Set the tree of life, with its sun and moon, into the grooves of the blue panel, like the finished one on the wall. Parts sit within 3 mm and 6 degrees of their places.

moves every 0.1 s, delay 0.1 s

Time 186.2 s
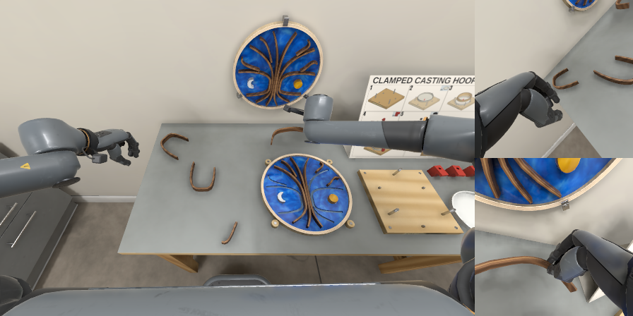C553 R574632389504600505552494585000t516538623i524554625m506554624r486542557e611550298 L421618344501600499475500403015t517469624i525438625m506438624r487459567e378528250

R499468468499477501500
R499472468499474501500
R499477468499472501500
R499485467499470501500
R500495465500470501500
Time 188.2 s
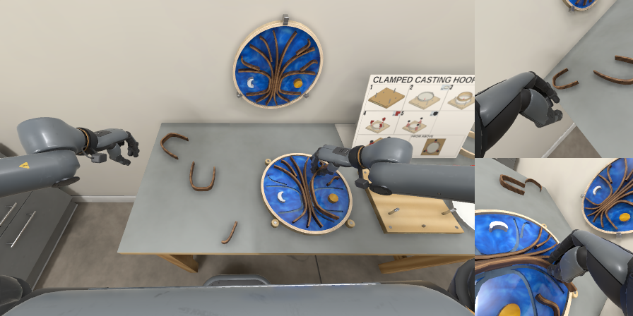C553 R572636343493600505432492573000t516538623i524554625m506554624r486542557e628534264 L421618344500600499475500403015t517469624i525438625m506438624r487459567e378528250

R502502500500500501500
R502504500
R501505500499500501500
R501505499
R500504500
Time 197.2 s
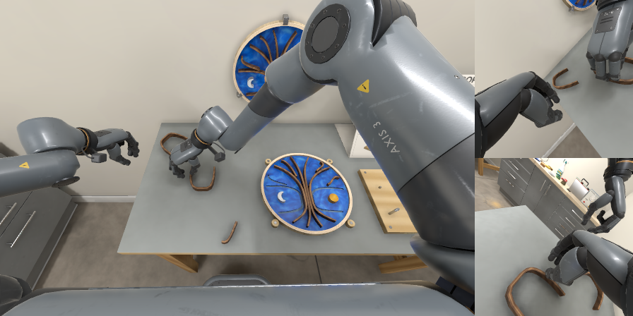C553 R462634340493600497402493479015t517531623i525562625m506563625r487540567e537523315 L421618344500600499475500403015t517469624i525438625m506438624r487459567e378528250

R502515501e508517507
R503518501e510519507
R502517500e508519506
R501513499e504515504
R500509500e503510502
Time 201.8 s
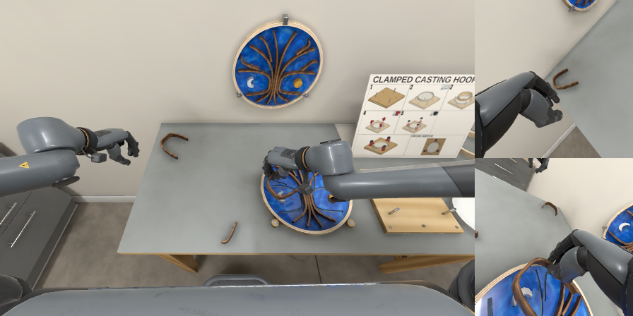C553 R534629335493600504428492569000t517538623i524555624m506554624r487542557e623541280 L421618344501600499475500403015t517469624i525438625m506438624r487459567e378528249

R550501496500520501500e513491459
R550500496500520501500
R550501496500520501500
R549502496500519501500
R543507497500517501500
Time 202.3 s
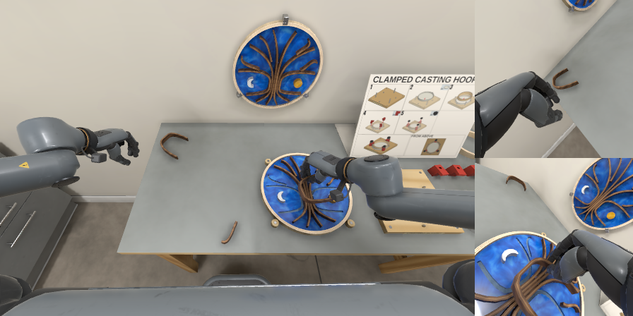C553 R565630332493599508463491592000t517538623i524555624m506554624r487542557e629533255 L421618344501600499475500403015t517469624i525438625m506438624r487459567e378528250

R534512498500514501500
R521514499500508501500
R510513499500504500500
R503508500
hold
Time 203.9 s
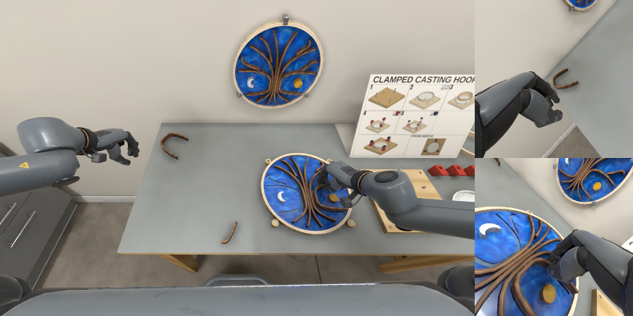C553 R575639331495600507476492597000t517538623i524555624m506554624r487542557e630535254 L421618344500600499475500403015t517469624i525438625m506438624r487459567e378528249

R500505500
R500505500
R500505500
R500505500
R500504500
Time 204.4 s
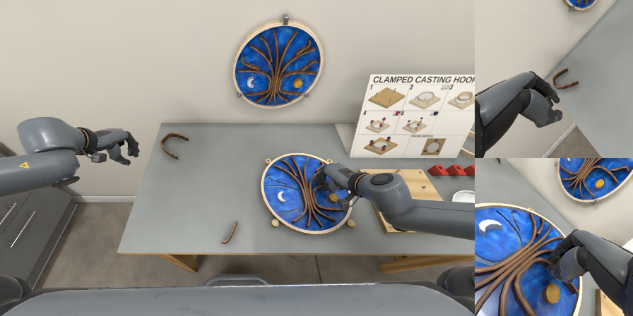C553 R575642331495600507477492597000t517538623i524556624m506554624r487542557e630538256 L421618344500600499475500403015t517469624i525438625m506438624r487459567e378528249

R500503500t503525489i499484493m500488494r500501499
hold
hold
Rt502513495i499492497m500494497
Rt501500500i500499500m500499500r500499501
Rt500499500i500501500m500501500
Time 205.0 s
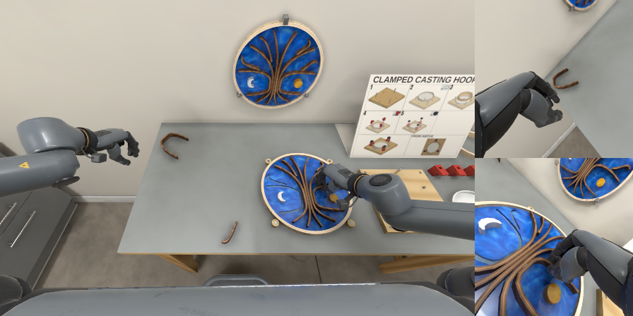C553 R575643331495600507477492597001t517538623i524556625m506555624r486543556e630538256 L421618344500600499475500403015t517469624i525438625m506438624r487459567e378528249

Rt500498500i500501500m500501500
Rt500498500i500502500m500502500
Rt500497500i500502500m500502500
Rt500494500i500505499m500506499r500499503
Rt500493501r500499505
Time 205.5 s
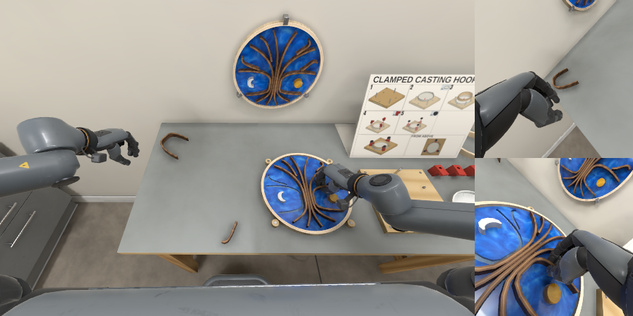C553 R575643331495600507477492597006t517536622i525559625m506558625r487542557e630538256 L421618344501600499475500403015t517469624i525438625m506438624r487459567e378528250

R500501500t500492502i500503500m500504500r500498506
Rt499493502r500499506
Rt499492502
Rr500500503
Rt499492502
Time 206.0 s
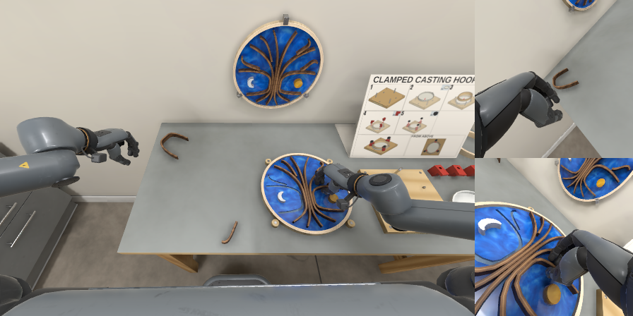C553 R575643332495600507477492597014t517532623i525563625m506563624r487540565e630538256 L421618344501600499475500403015t517469624i525438625m506438624r487459567e378528250

hold
R501501498
hold
R501500498
R500497499t500494501
R500493500
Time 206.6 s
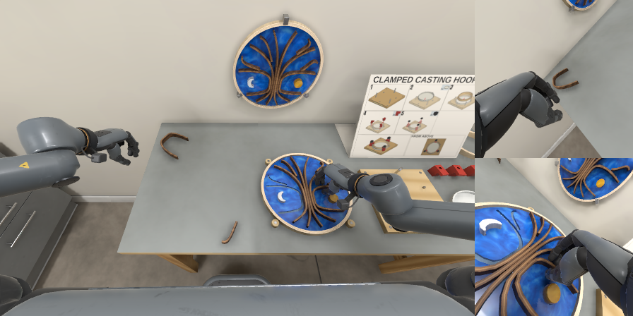C553 R575642331495600507477492597018t516528624i525563625m506563624r487540566e630537256 L421618344501600499475500403015t517469624i525438625m506438624r487459567e378528250

R500489501t500502499
R500488500t500506499
R500489500
R500493500
R500497500
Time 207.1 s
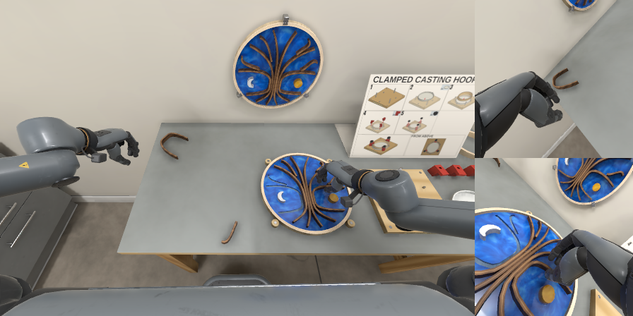C553 R575637331495600507477492597017t516529624i525563625m506563624r487540566e630534254 L421618344500600499475500403015t517469624i525438625m506438624r487459567e378527250

hold
hold
R496496498500498499500
R491493496500495499500
R483493492500489499500
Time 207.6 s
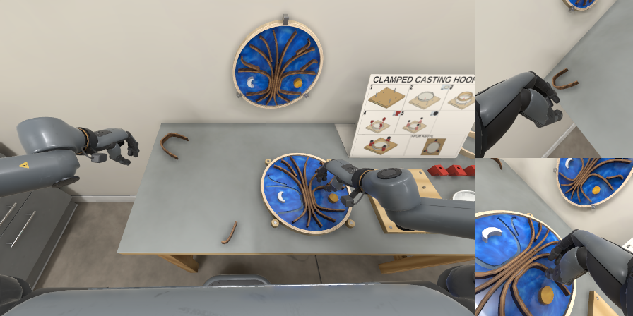C553 R574635330495600507474492596016t517530624i525563625m506563624r487540566e629533253 L421618344500600499475500403015t517469624i525438625m506438624r487459567e378527249

R474495487499483498500
R467498484499478497500
R463500483499475497500
R464500483499473497500
R468500485499472497500e497502518
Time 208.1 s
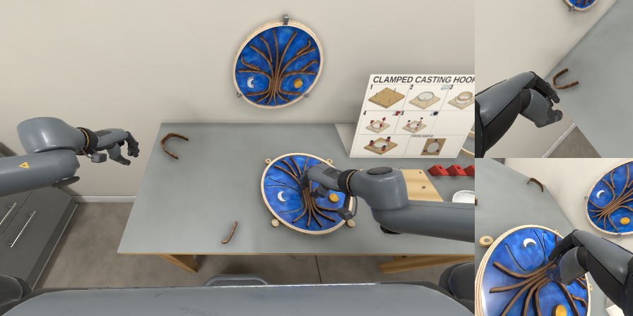C553 R558634323497600504440495580016t517530624i525563625m506563624r487540566e629534255 L421618344500600499475500403015t517469624i525438625m506438624r487459567e378528250

R472500487499470497500e496496522
R475499489499469498500e493492526
R478500490499470498500e489485532
R482500492499472498500e485478536
R485500493499473498500e479474539
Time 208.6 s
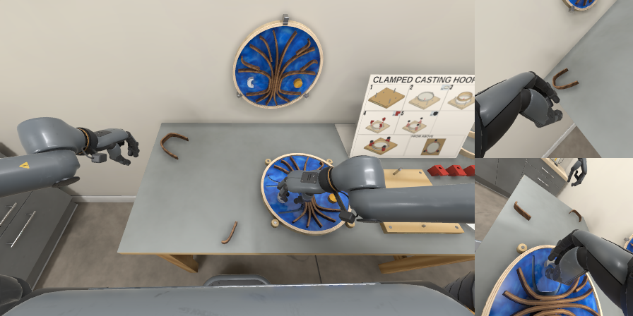C553 R544634316500600502406499535016t517530624i525563625m506563624r487540566e626531268 L421618344500600499475500403015t517469624i525438625m506438624r487459567e378528250

R487500494499477499500e475473538
R490500495499480498500e477479531
R490499495500480498500e485495521
R487499493499474498500e493511517
R484500491498468499500e490517522
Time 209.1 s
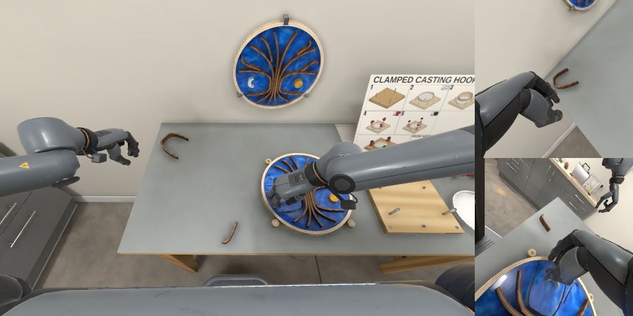C553 R538634313502600502400502493016t517530624i525563625m506563624r487540566e616521285 L421618344501600499475500403015t517469624i525438625m506438624r487459567e378528249

R482500491498465499500
R482499492498465499500
R483499493498465499500
R483500492498465499500e473511529
R484500492498465499500e468508529
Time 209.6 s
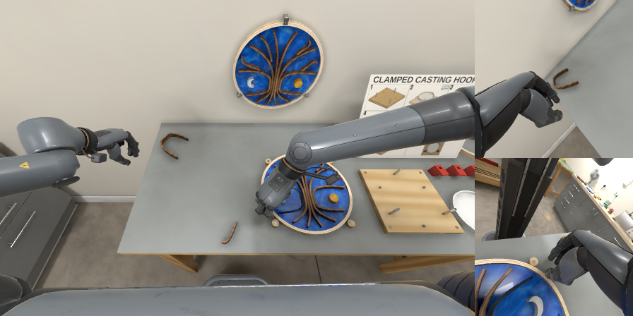C553 R528634308503600500427502432016t517530624i525563625m506563624r487540566e608529299 L421618344500600499475500403015t517469624i525438625m506438624r487459567e378528249

R485500493498465499500e468510526
R485500493498465499500e465509524
R485500493498465500500e465509521
R485500493498465500500e462509519
R485500493498465499500e460509517
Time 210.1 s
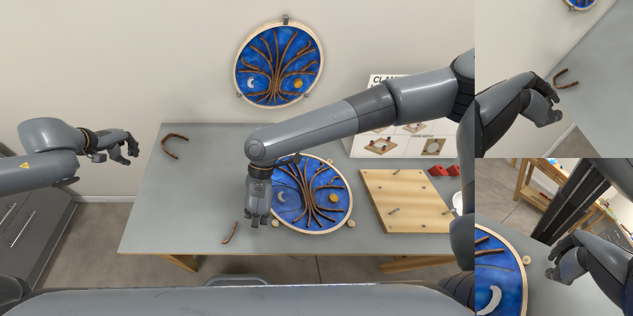C553 R520634304504600499486499401016t517530624i525563625m506563624r487540566e590534313 L421618344500600499475500403015t517469624i525438625m506438624r487459567e378528249

R486500493498465499500e460508514
R486500493498465500500e460507511
R486500493498465500500e461506508
R486500493498465500500e464503505
R486500493498465500500e464503503
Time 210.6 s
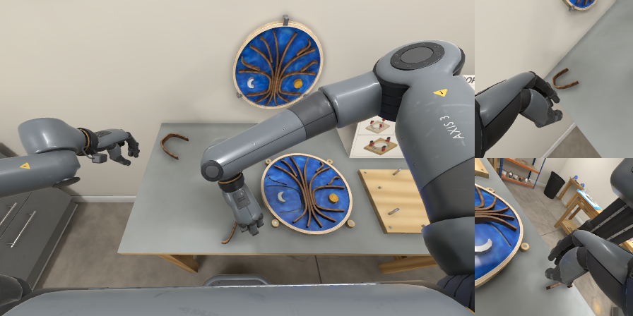C553 R512634300505600497552495415016t517530624i525563625m506563624r487540566e568538320 L421618344500600499475500403015t517469624i525438625m506438624r487459567e378528250

R487500494498466500500e466502501
R488500494498469500500e470500499
R490500495498474500500
R493500496499481500500
R496500498499488501500
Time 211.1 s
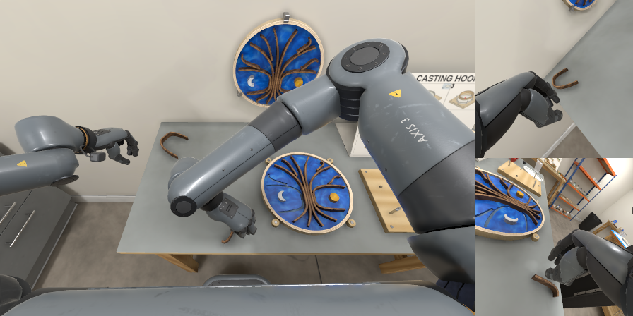C553 R505633298507600497590492457016t517530624i525563625m506563624r487540566e551538320 L421617344501600499475500403015t517469624i525438625m506438624r487459567e378527249

R498500499500494501500
R500500499500498500500
hold
hold
R498503502
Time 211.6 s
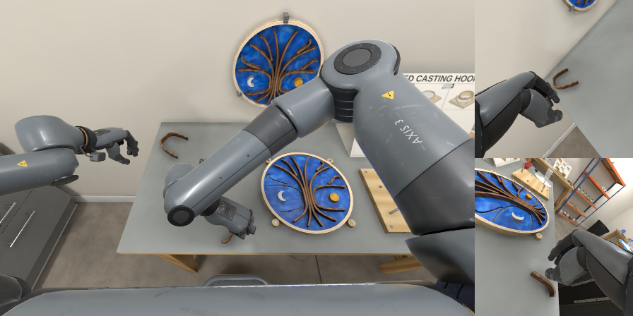C553 R505633297507600497593493465016t517530624i525563625m506563624r487540566e548539320 L421617344501600499475500403015t517469624i525438625m506438624r487459567e378527249

R495508503500501500500
R493514503
R493518504500501500500
R496517503
R499514501
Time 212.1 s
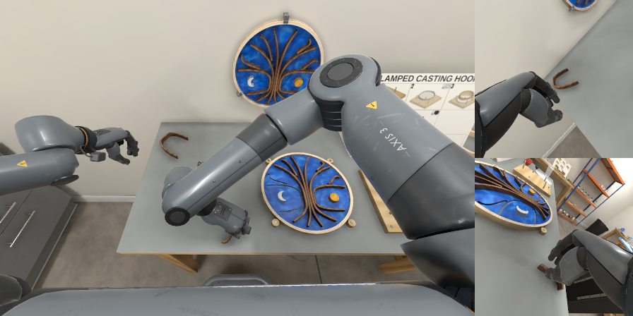C553 R502639299507600496593492464016t517530624i525563625m506563624r487540566e545543320 L421617344500600499475500403015t517469624i525438625m506438624r487459567e378527249

R500510500
R500506499
R500503499
hold
hold
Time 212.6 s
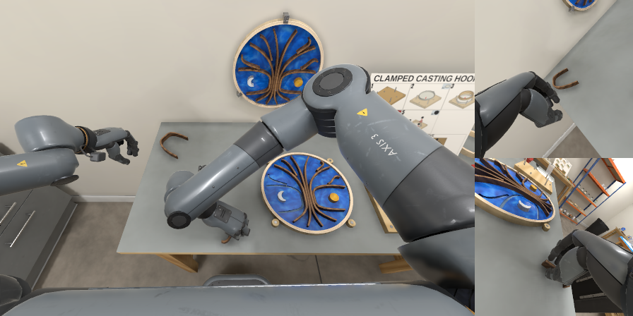C553 R501643299507600496593492464016t517530624i525563625m506563624r487540566e544547320 L421617344501600499475500403015t517469624i525438625m506438624r487459567e378527249

Rt500503500i500497500m500497500
Rt500506500i500495500m500495500
Ri500495500m500495500
Rt500506500i499495500m500495500
Rt500505500i499495500m500495500
Rt500502500i499494500m500495500
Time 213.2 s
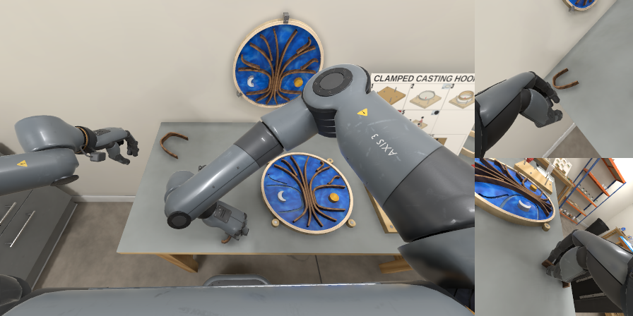C553 R501643299507600496593493464004t516537624i524557625m506557625r487540566e544547320 L421617344501600499475500403015t517469624i525438625m506438624r487459567e378527249

Rt501507497i500496498m500497498
R500501500t502519493i499492496m500493496r500501498
Rt504529487i499488494m500489493r500500497
Rt504530486i499486494m500488493r500500497
Ri499485493m500487493r500500497
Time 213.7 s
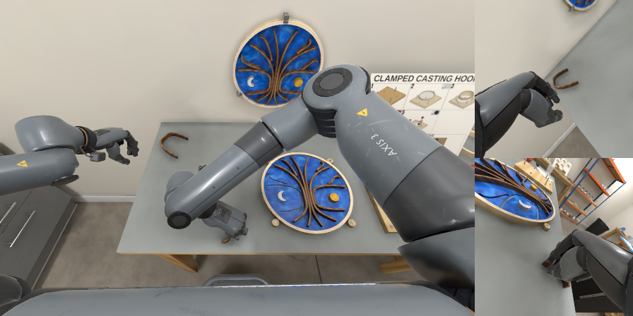C553 R501644299507600496593493464001t516538623i524556625m506555624r487541565e544547320 L421617344501600499475500403015t517469624i525438625m506438624r487459567e378527249

Rr500500497
Rr500500497
Rr500500497
hold
R500499500t505528487r500501497
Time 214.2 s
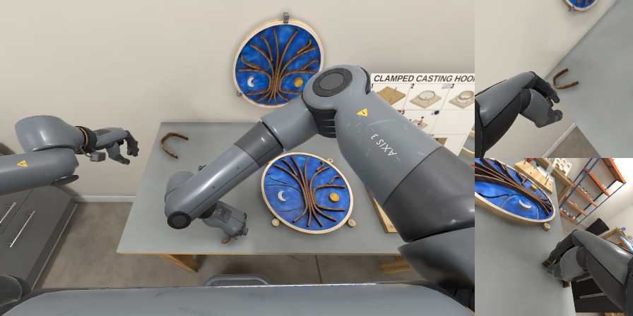C553 R501644299507600496593493464000t516539623i524556624m506555624r487540560e544547320 L421617344501600499475500403015t517469624i525438625m506438624r487459567e378527249

R500495500
R500491500
R500486500r500501499e502489502
R502482500501501500500e503486501
R506479504501505500500e513486502
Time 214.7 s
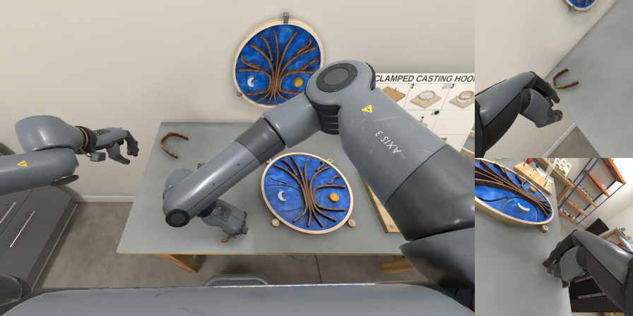C553 R501640299506600496593493464000t516539623i524556624m506555624r487542557e545544320 L421617344500600499475500403015t517469624i525438625m506438624r487459567e378527249

R510478509500511500500e519484502
R518485516500518500500
R524492522500525501500
R527497525500528501500
R527499525500528500500
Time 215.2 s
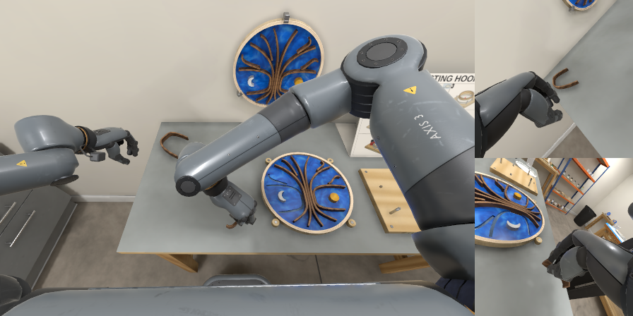C553 R510630307504600496576494436000t516539623i524556624m506555624r487542557e563537320 L421616344501600499475500403015t517469624i525438625m506438624r487459567e378527249

R527500524501528500500e536496495
R526500524501528500500e535496493
R526500524500528500500e532498492
R527500525499528500500e530499491
R527500525500528500500e529500490
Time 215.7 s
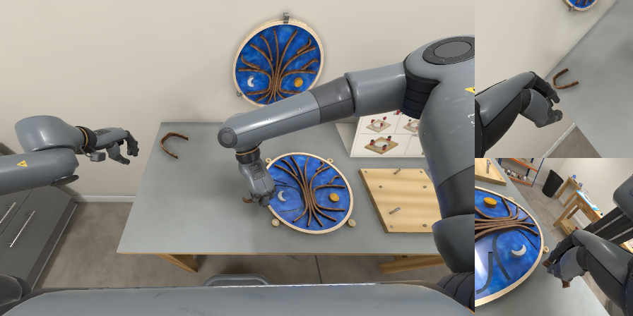C553 R523631319502600495537495407000t516539623i524556624m506555624r487542557e578536318 L421617344501600499475500403015t517469624i525438625m506438624r487459567e378527249

R527500524500528500500e528501489
R527501524499528500500e524500489
R526503523499526500500
R521509520500522500500
R516516515500517500500
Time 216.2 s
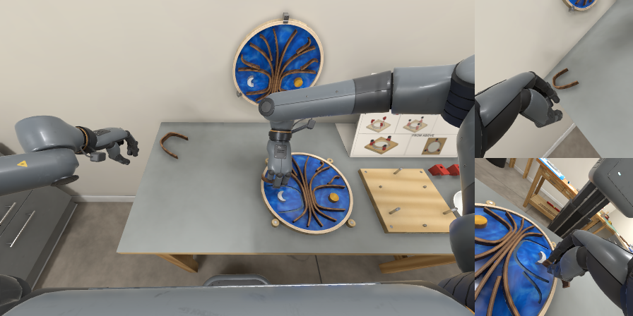C553 R539632333499600493480493402000t516539623i524556624m506555624r487542557e594538311 L421617344501600499475500403015t517469624i525438625m506438624r487459567e378527249

R509517508500509500500
R504514503500504500500
R500507501
R499502500
hold
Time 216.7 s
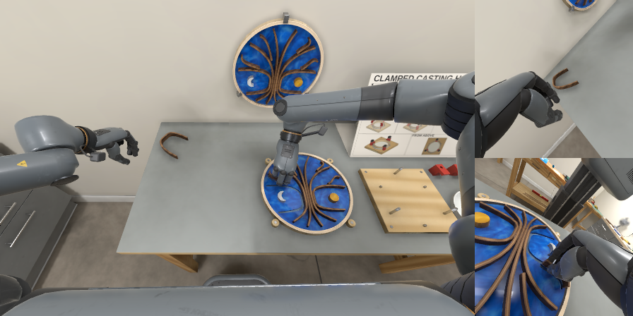C553 R542639337498600493468493406000t516539623i524556624m506555624r487542557e595542311 L421617344500600499475500403015t517469624i525438625m506438624r487459567e378527249

hold
hold
R501501500500499499500
R501503501
R500504501500499500500
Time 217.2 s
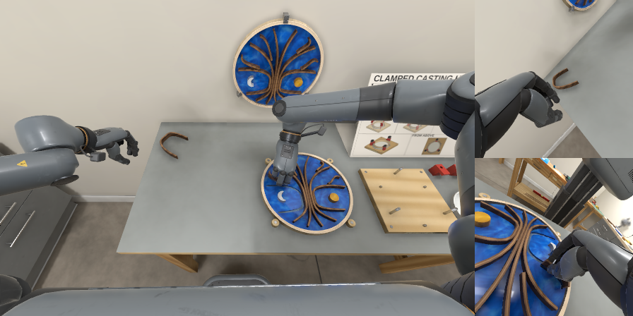C553 R543639337499600493469493405000t516539623i524556624m506555624r487542557e594542311 L421617344500600499475500403015t517469624i525438625m506438624r487459567e378527249

R500505500500499500500
R500505500
R500505500
R500504500
R500503500
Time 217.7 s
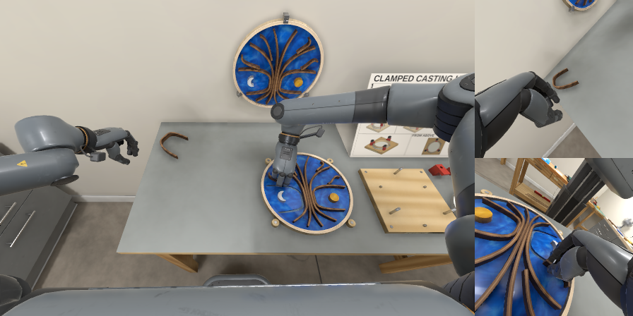C553 R543642337499600493470493405000t516539623i524556624m506555624r487542557e593544311 L421617344500600499475500403015t517469624i525438625m506438624r487459567e378527249

hold
hold
R500500500
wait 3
Rt503518493i499490496m500492496
Rt501503499i500498499m500498499
Rt500499500i500501500m500501500
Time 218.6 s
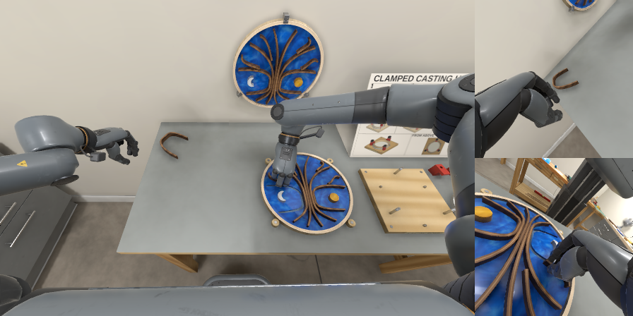C553 R543642337499600493470493405001t516539623i524556624m506556624r487542557e593544312 L421617344501600499475500403015t517469624i525438625m506438624r487459567e378527249

Rt500499500i500501500m500501500
Rt500498500i500502500m500502500
Rt500498500i500502500m500502500
Rt500493500i500505500m500505500r500499503
Rt500493500r500499505
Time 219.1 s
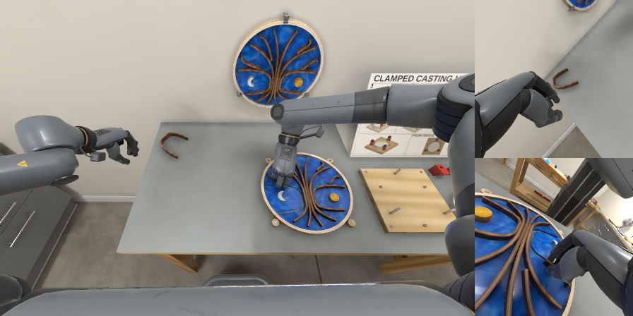C553 R543642337499600493470493405006t516536623i525560625m506559625r487542557e593544312 L421617344500600499475500403015t517469624i525438625m506438624r487459567e378527249

Rt500492500i500502500r500499505
Rr500499506
Rr500499505
R500501500
Rr500500502
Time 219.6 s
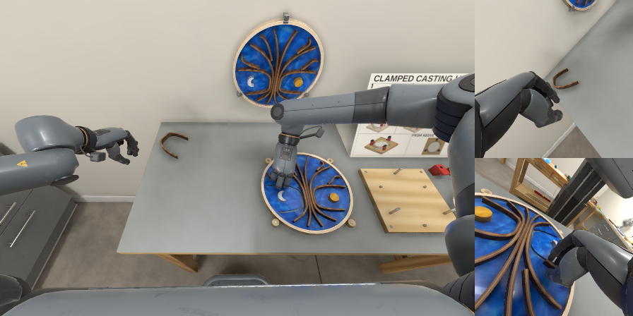C553 R543642337499600493470493405017t517529623i525563625m506563625r487540565e593544312 L421617344500600499475500403015t517469624i525438625m506438624r487459567e378527249

R501501500t501498501
Rt501499501
R501501501
R501499501
R501497500t500499501
R500493500t500500501
R500489500t500502500
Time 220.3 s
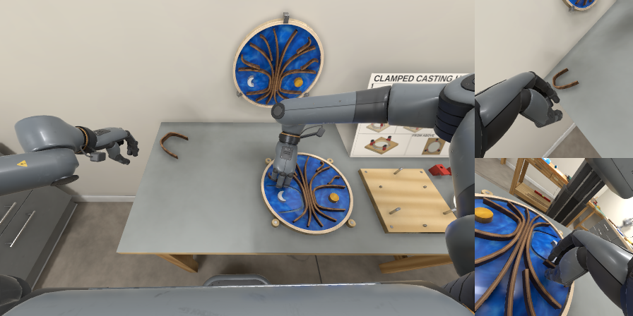C553 R543641337499600493470493405017t517529624i525563625m506563625r487540566e594544311 L421617344500600499475500403015t517469624i525438625m506438624r487459567e378527249

R500488500
R500490499
R500492500
hold
hold
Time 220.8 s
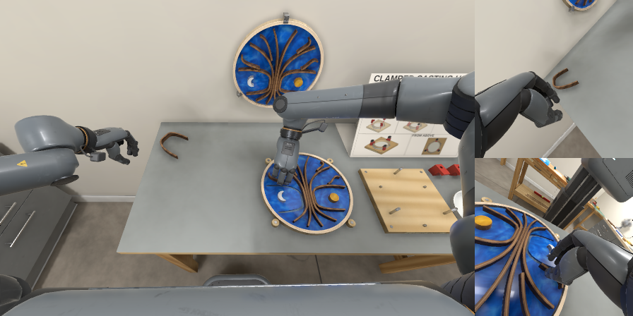C553 R543636337499600493470493405016t517531624i525563625m506563625r487540566e595541310 L421617344500600499475500403015t517469624i525438625m506438624r487459567e378527249

hold
R500493499500501500500 L503501505
R501485500500503500500 L506503512500501500500
R505479502500509499500e510485492 L512505521501503500500
R511477502500517499500e516481487 L517507530502504499500
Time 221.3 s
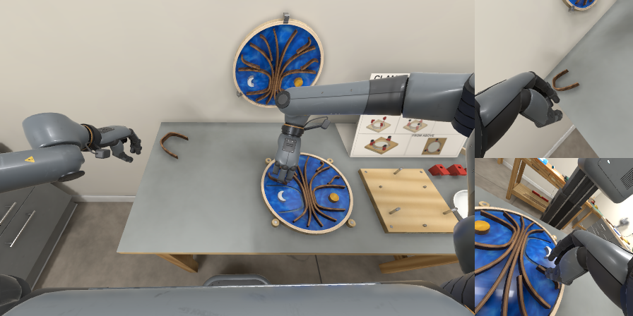C553 R543631337499600494466494406016t517531624i525562625m506563625r487540566e597539309 L423618348501600500473500404015t517469624i525438625m506438624r487459567e378530252

R516482503500526499500 L521509539502505499500
R519490504500532498500 L524510545502506500500
R520494504500534498500 L527511547502506500500
R520495504500534499500e524490473 L527511547502505499500
R520495504501535499500e522487471 L525512547502506499500
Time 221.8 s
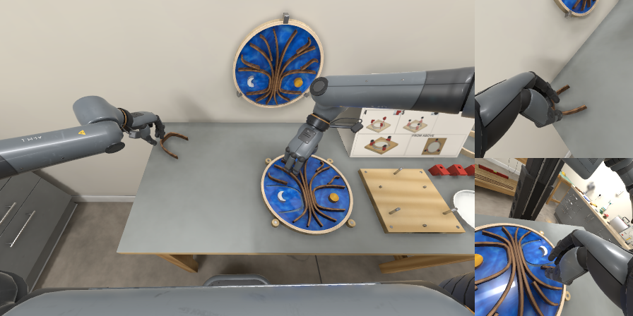C553 R552624339499600495422496438016t517531624i525562625m506563625r487540566e608532298 L436623371502600502463503407015t517469624i525438625m506438624r487459567e380547271

R519495504501534498500 L523512544503506500500
R519495503500534498500 L520513537503504500500
R520495504500535499500 L515515529502503500500
R520495504501534499500 L509514518502502500500
R520495503501534499500e512489468 L504512508
